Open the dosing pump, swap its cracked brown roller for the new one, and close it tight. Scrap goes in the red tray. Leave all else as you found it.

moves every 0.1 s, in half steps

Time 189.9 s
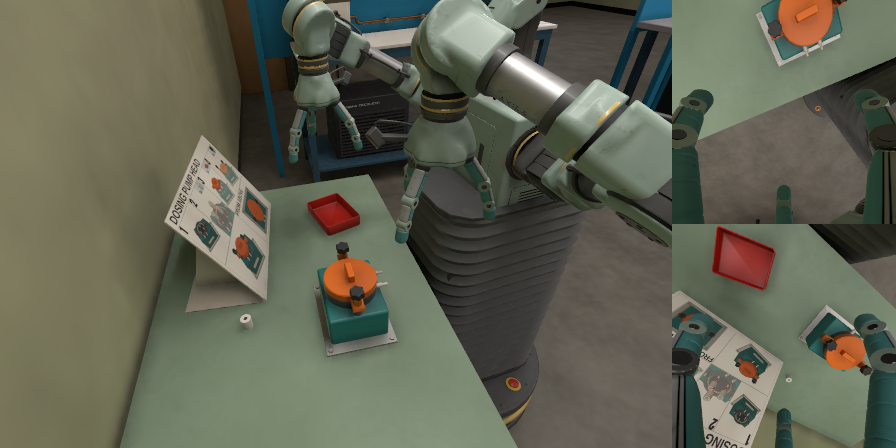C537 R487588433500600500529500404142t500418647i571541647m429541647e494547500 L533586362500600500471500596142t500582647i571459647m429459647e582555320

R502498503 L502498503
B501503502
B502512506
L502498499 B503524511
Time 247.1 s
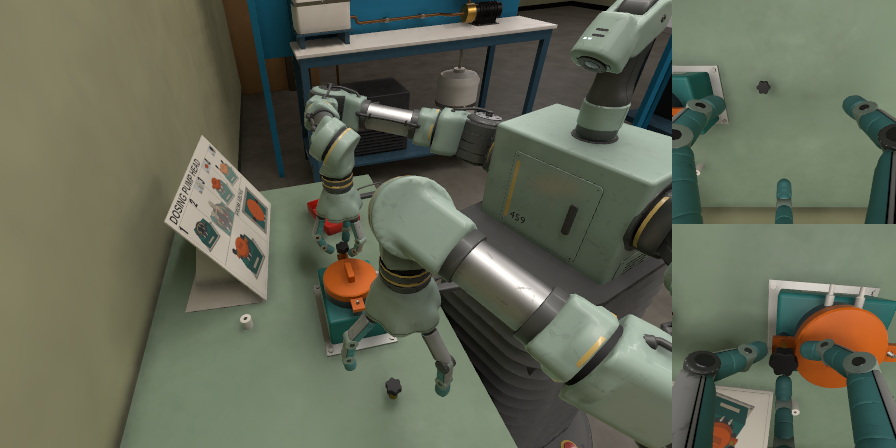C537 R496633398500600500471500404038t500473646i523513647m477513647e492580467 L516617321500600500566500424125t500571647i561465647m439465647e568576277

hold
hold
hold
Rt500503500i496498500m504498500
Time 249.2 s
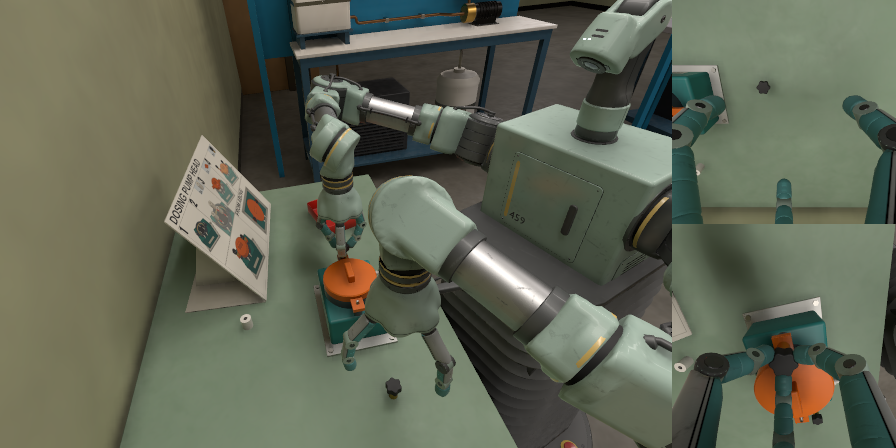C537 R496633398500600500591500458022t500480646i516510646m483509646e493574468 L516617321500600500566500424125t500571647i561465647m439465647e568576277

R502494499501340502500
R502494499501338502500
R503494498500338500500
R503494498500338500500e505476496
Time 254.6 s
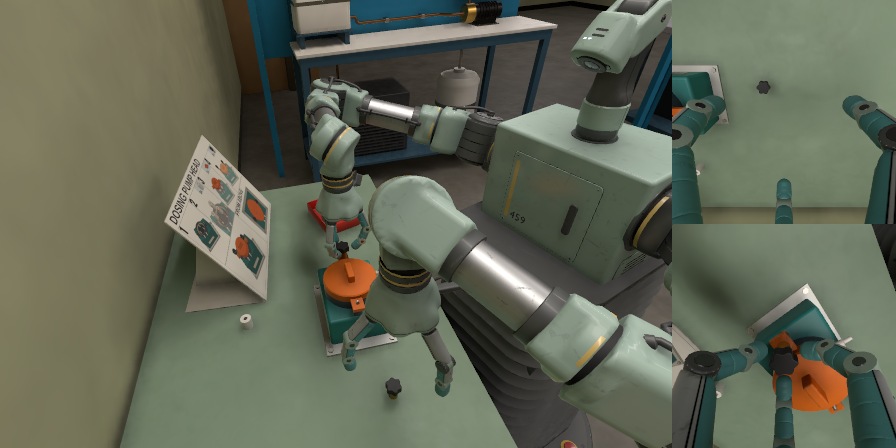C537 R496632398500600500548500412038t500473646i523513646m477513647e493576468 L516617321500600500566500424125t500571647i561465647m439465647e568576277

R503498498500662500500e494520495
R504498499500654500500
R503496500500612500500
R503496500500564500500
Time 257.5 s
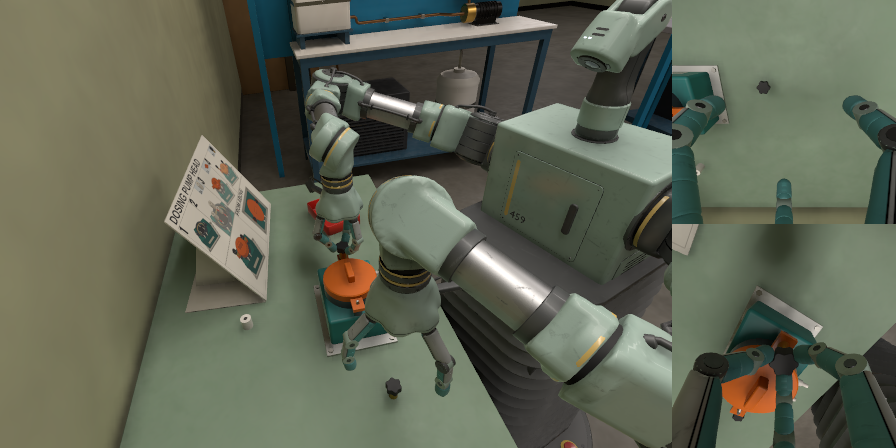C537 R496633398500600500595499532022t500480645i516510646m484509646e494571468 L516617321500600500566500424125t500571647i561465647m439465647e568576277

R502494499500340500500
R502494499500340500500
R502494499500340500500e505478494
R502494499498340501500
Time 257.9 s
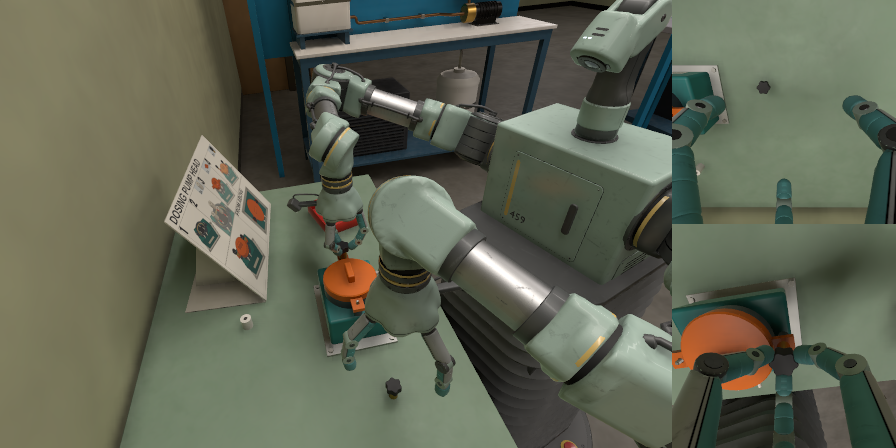C537 R496632398500600501536499593023t500481645i516510646m484509646e495569468 L516617321500600500566500424125t500571647i561465647m439465647e568576277

R503494498498340501500
R503494498500338500500
R503496498500338500500
R503494498500338500500
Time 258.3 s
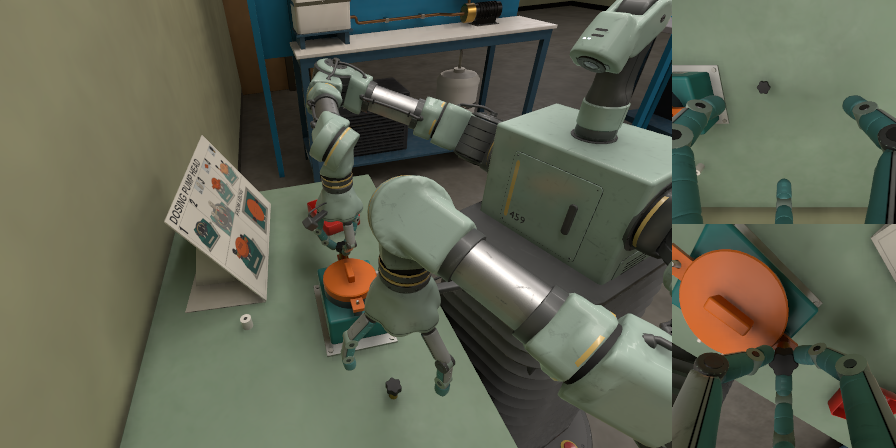C537 R496632398500600500452500588022t500481645i516510646m484509646e496566467 L516617321500600500566500424125t500571647i561465647m439465647e568576277

R503494498500340500500
R503494498500340500500e505480494
R503494498500340500500i488490493m516491491
R503494498500346500500
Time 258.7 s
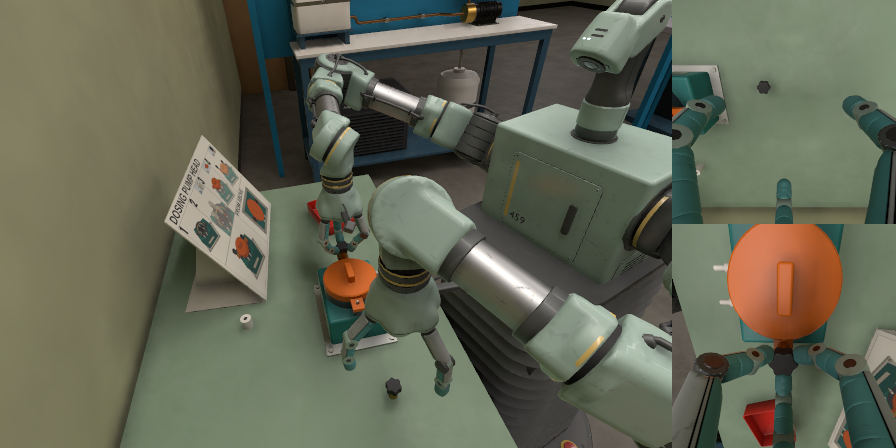C537 R496632398500600500402500520022t500480646i516509646m483509646e496563467 L516617321500600500566500424125t500571647i561465647m439465647e568576277

R504494499500388500500
R504494499500434500500
hold
hold
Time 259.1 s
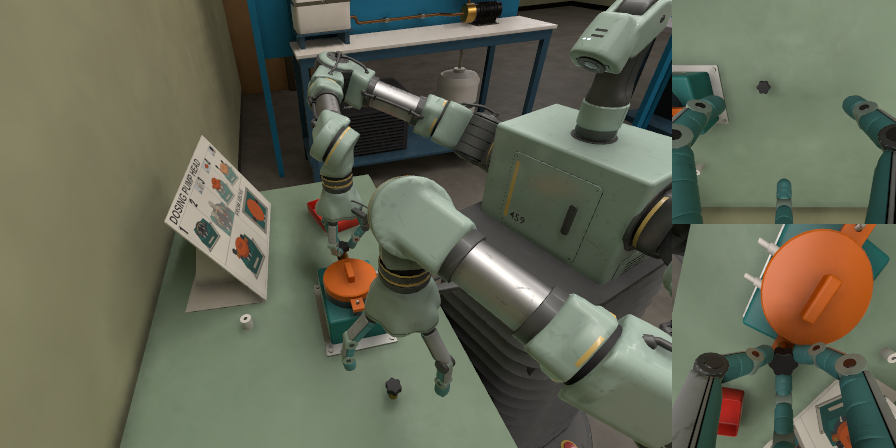C537 R496632398500600500402500481022t500480646i516509646m484509646e497562467 L516617321500600500566500424125t500571647i561465647m439465647e568576277

Rt500509496i490493495m513493493
Rt500507497i493494496m511494494
Rt500505498i495495497m508495496
Rt500502499i498498499m503498499
Rt500499500i501500500m499500500
R503496498t500498500i501501500m498501500
Rt500497500i502501500m498501500
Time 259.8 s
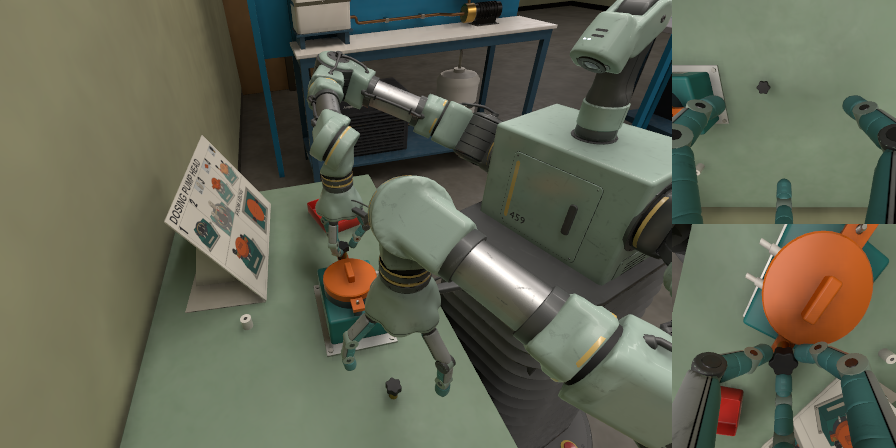C537 R496632398500600500402500481027t500478646i518510646m481511647e497562467 L516617321500600500566500424125t500571647i561465647m439465647e568576277

Rt500496500i503502500m497502500
Rt500498500
R503498500t500499500i503502500m497502500
Rt500499500
Rt500498500i502501500
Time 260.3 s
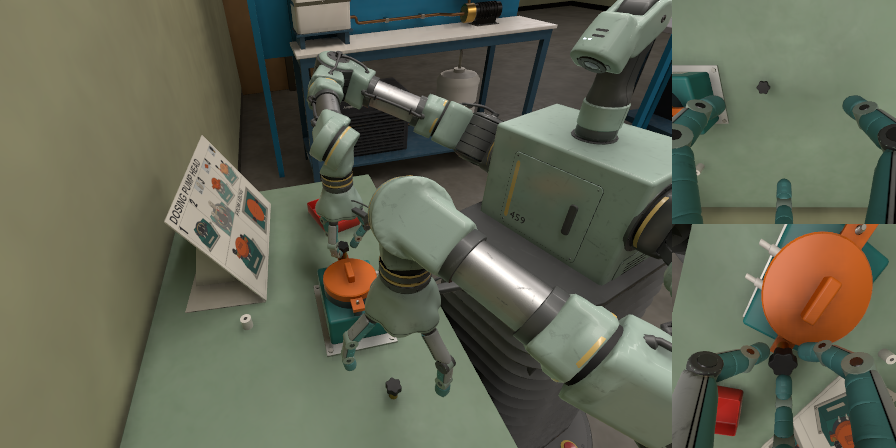C537 R496632398500600500402500481034t500475646i521512646m478513647e497562467 L516617321500600500566500424125t500571647i561465647m439465647e568576277

R503498500500508500500m499501500
R503498500500548500500
R503498500500596500500t500499501
R503498500500632500500
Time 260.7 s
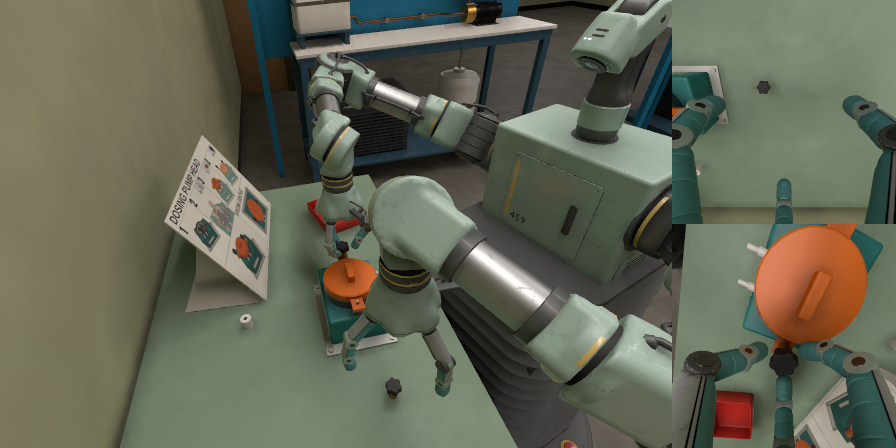C537 R496632398500600500400500501037t500473646i523513646m477513647e497563467 L516617321500600500566500424125t500571647i561465647m439465647e568576277

R504498499500650500500e495510496
R504498499500656500500
R504496499500660500500
R503496500500660500500
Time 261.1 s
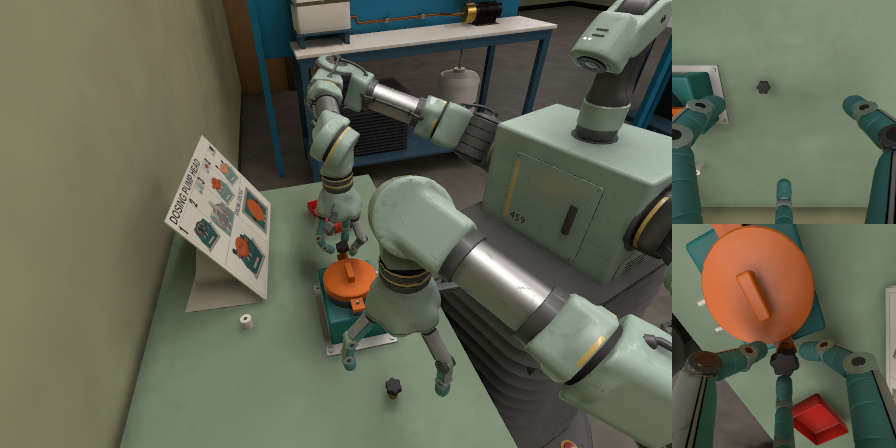C537 R496632398500600500433500574038t500473647i523513646m477514647e496565467 L516617321500600500566500424125t500571647i561465647m439465647e568576277

R502498499500660500500
R502498499500660500500
R502498499500660500500
R503498500501662502500
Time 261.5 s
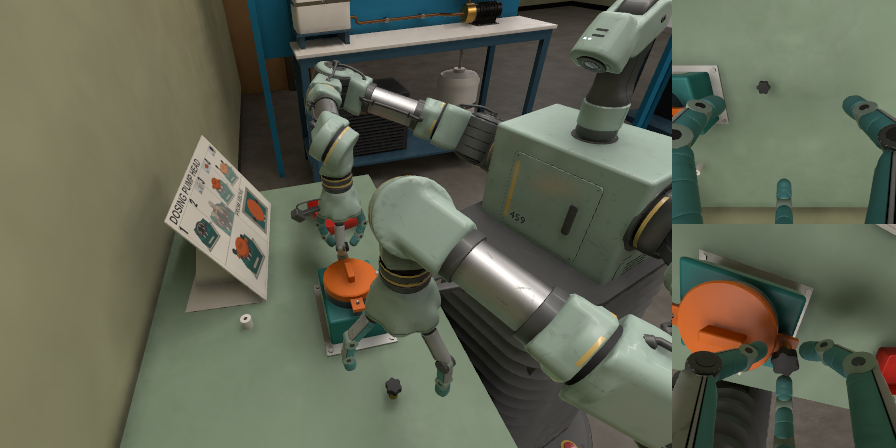C537 R496632398501600500514500599038t500473647i523513646m477514647e495568468 L516617321500600500566500424125t500571647i561465647m439465647e568576277

R503498500501660502500e495512496
R504498499501660502500
R504498499500660500500
R504498499500660500500
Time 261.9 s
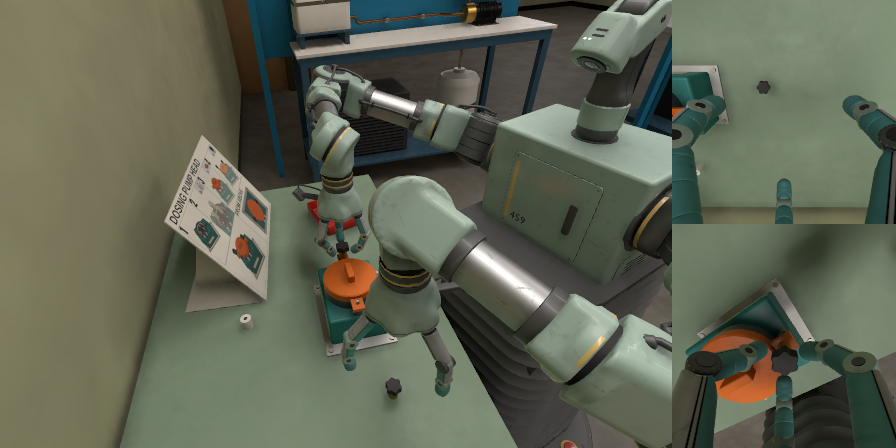C537 R496632398500600500585500553038t500473647i523513646m477514647e494570468 L516617321500600500566500424125t500571647i561465647m439465647e568576277

R503498500500662500500
R503498500500660500500
R502496499500660500500
R502498499500660500500e494518495
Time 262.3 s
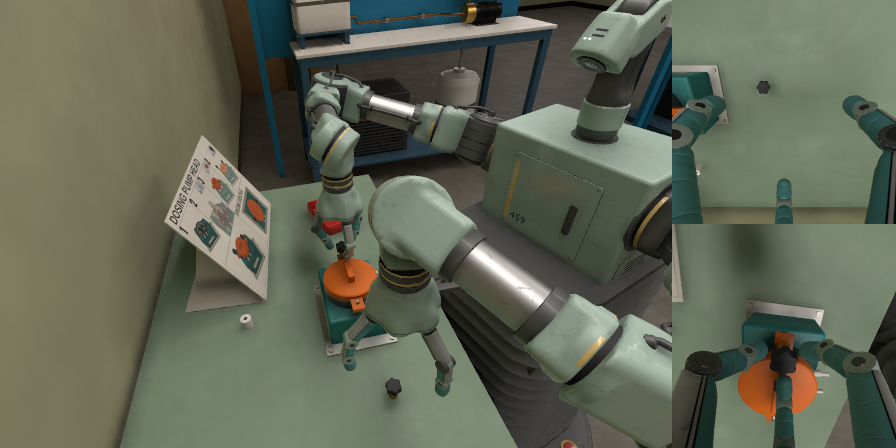C537 R496632398500600500595500469038t500473647i523513646m477514647e494574468 L516617321500600500566500424125t500571647i561465647m439465647e568576277

R502498499500662500500
R503498500500662500500
R503498500500660500500
R503498500500660500500
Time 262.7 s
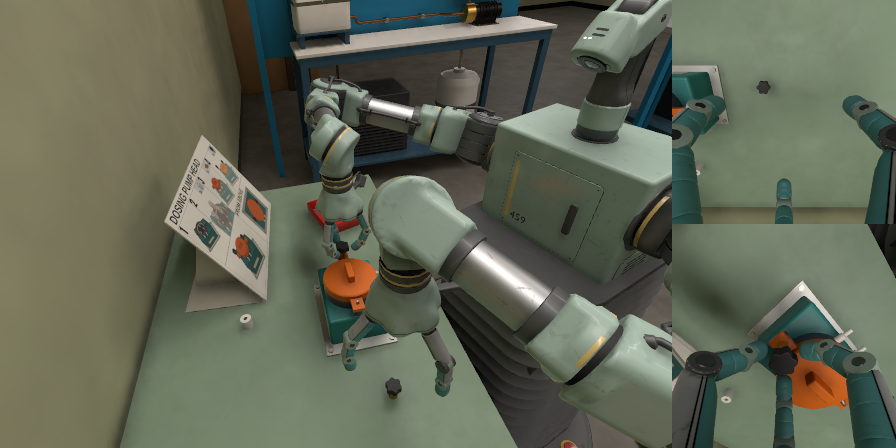C537 R496632398500600500537500407038t500473647i523513646m477514647e493577468 L516617321500600500566500424125t500571647i561465647m439465647e568576277

R503498500502652499500
R503496500500612500500
R504498499500566500500
hold
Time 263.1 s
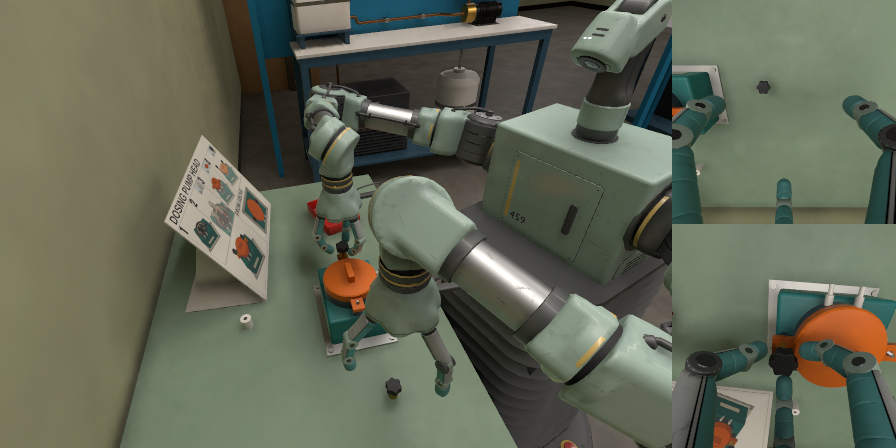C537 R496632398500600500471500404038t500473647i523513646m477514647e492580467 L516617321500600500566500424125t500571647i561465647m439465647e568576277

hold
hold
R502496499
Rt500505500i497499501m504497500
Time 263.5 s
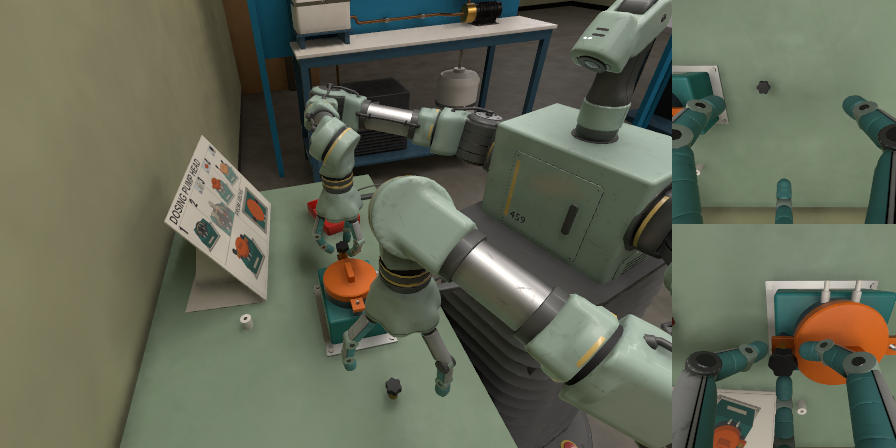C537 R496632398500600500467500406038t500473647i523513646m477513647e492580467 L516617321500600500566500424125t500571647i561465647m439465647e568576277

Rt500513500i490495501m511493500
Ri490494500
Rt500503498i496497498m505498498
Rt500507495i493496495m509495494
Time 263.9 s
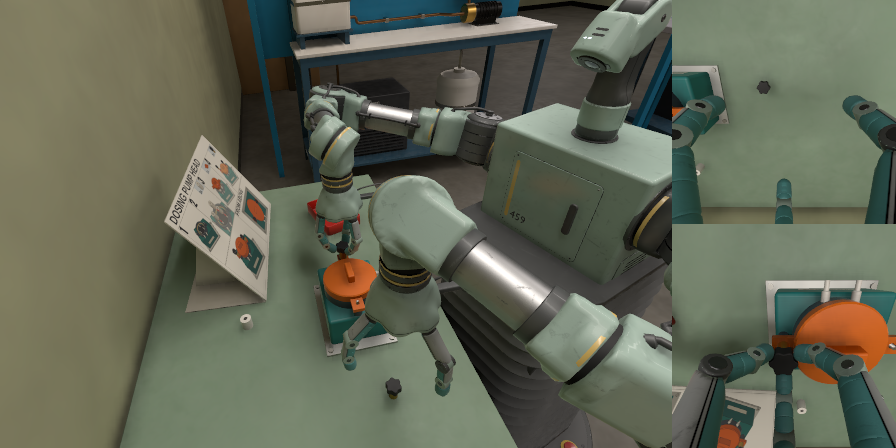C537 R496632398500600500467500406025t500479647i517510647m483510648e492580467 L516617321500600500566500424125t500571647i561465647m439465647e568576277

Rt500512493i487492491m515491490
Rt500513494i486492492m515491491
hold
R504496499500492500500
R504496499500452500500m514491492e502484496
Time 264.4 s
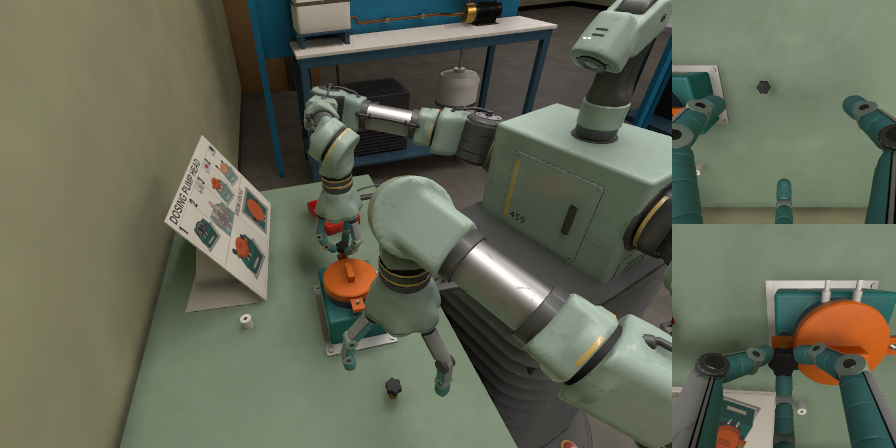C537 R496633398500600500468500405022t500480646i516510646m484509646e492580467 L516617321500600500566500424125t500571647i561465647m439465647e568576277

R503494500500404500500
R502494499500366500500
R502494499500350500500
R502494499500344500500
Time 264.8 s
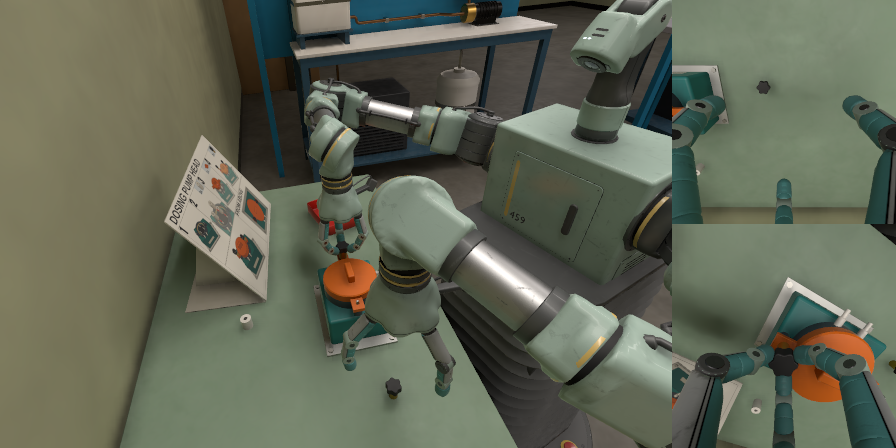C537 R496633398500600500527500404022t500480646i516510646m483509646e493577468 L516617321500600500566500424125t500571647i561465647m439465647e568576277

R502494499500340500500
R502494499500340500500
R502494499500340500500
R502494499500340500500
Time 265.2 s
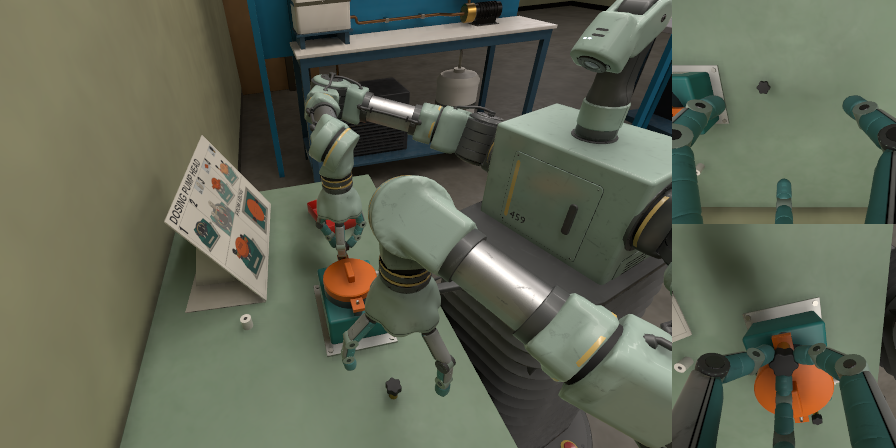C537 R496633398500600501591500458022t500481646i516510646m484509646e493574468 L516617321500600500566500424125t500571647i561465647m439465647e568576277

R502494499500338500500e506472498
R502494499500338500500i488491493
R502494499500338500500
R502494499499340498500
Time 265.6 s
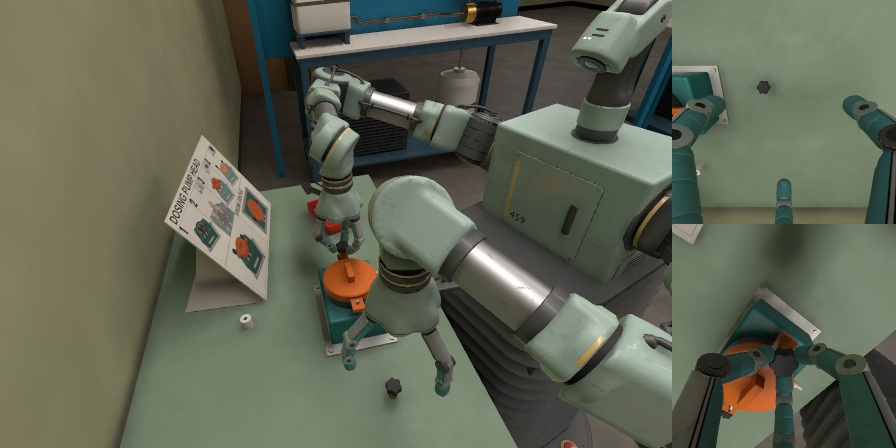C537 R496633398500600501591500542022t500481646i516510646m483510646e494570467 L516617321500600500566500424125t500571647i561465647m439465647e568576277

R502494499499340498500
R502494499499340498500
R503494498498340501500
R503494498500340500500t500511495m515490491
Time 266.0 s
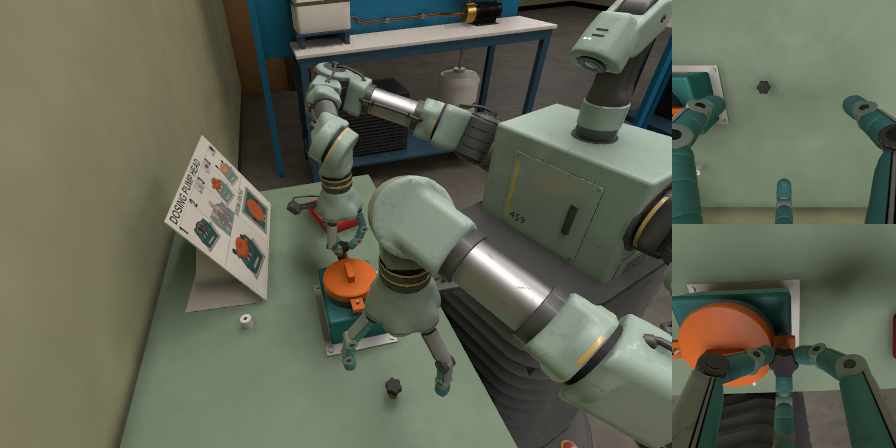C537 R496633398501600500526499597022t500481646i516510646m483510646e495568468 L516617321500600500566500424125t500571647i561465647m439465647e568576277

R503494498500338500500
R503494498500338500500e505478494
R503494498500338500500
R503494498500340500500
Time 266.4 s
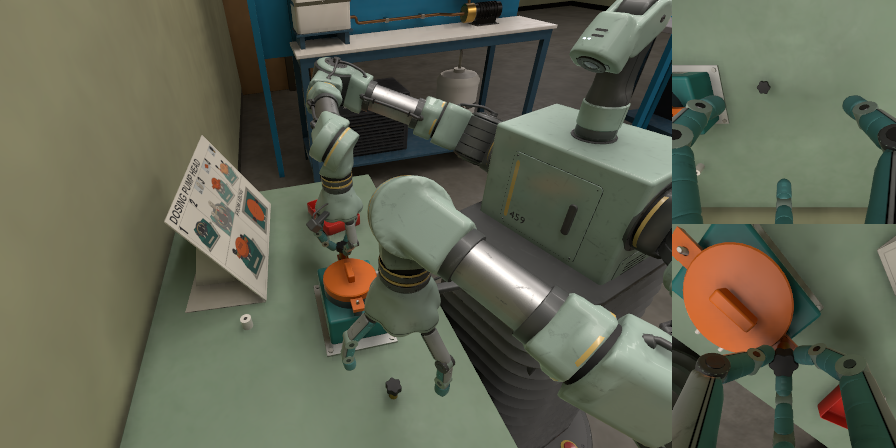C537 R496632398500600501442500582022t500481646i516510646m483510646e496565467 L516617321500600500566500424125t500571647i561465647m439465647e568576277

R502494499500340500500
R502494499499340498500
R504494499499348498500
R504494499500388500500
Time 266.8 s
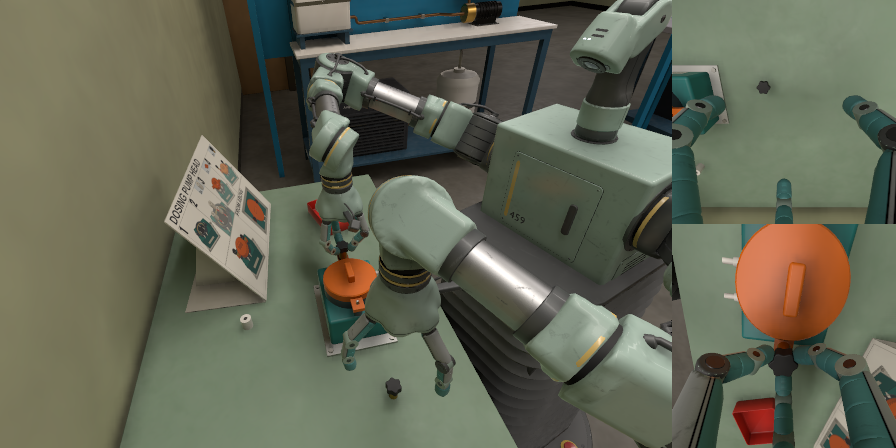C537 R496632398500600500400500510022t500481646i516510646m483509646e497563467 L516617321500600500566500424125t500571647i561465647m439465647e568576277

R504494499500434500500
hold
hold
hold
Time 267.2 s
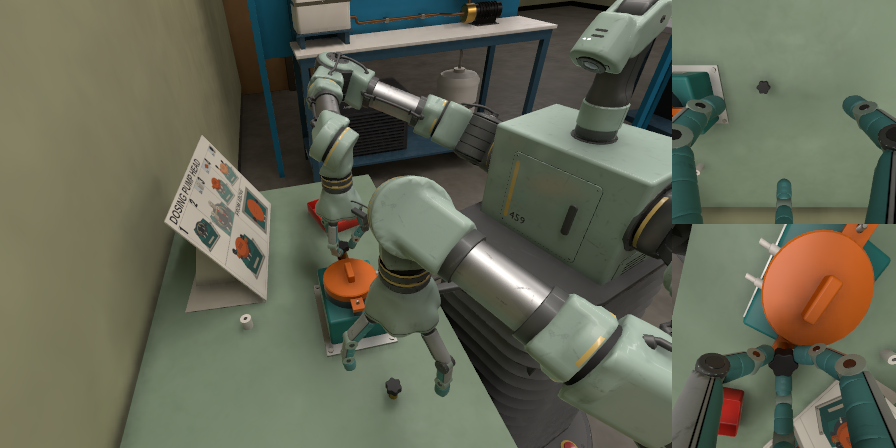C537 R496632398500600500402500481022t500481646i516510646m483509646e497562467 L516617321500600500566500425125t500571647i561465647m439465647e568576277

hold
Rt500509496i492493495m511492494
Rt500503499i497498499m504497498
Rt500499500i501500500m499500500
Rt500498500i502501500m498501500
Rt500497500i503501500m498501500
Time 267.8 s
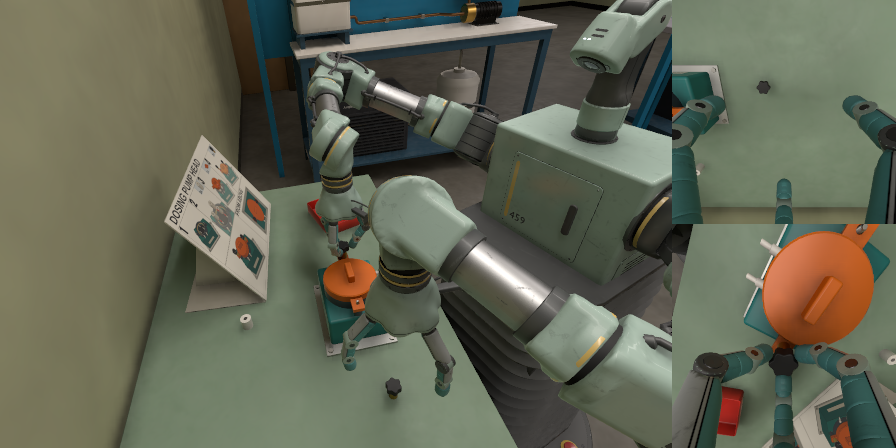C537 R496632398500600500402500481027t500478646i518511646m481511647e497562467 L516617321500600500566500424125t500571647i561465647m439465647e568576277

Rt500496500i503502500m497502500
R502498499t500496500i504502500m496503500
Rt500497500i504502500
Rt500498500
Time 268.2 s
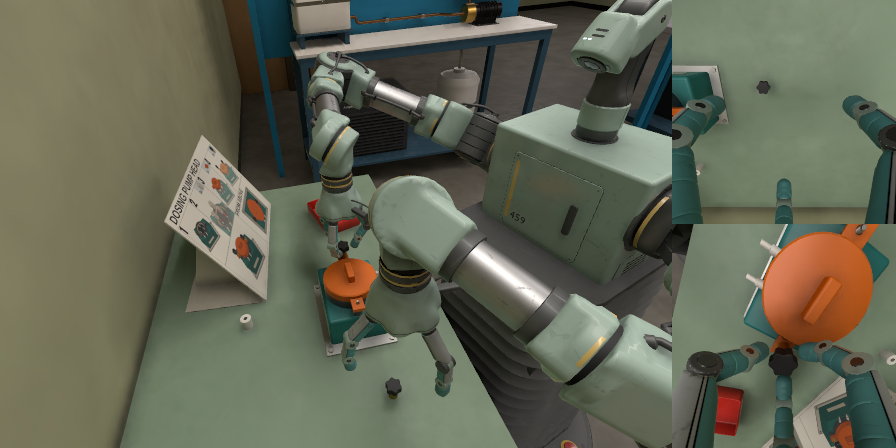C537 R496632398500600500402500481036t500474647i522513646m477513647e497562467 L516617321500600500566500424125t500571647i561465647m439465647e568576277

hold
R503498500500508500500
R503498500500548500500
R503498500500594503500e498504497
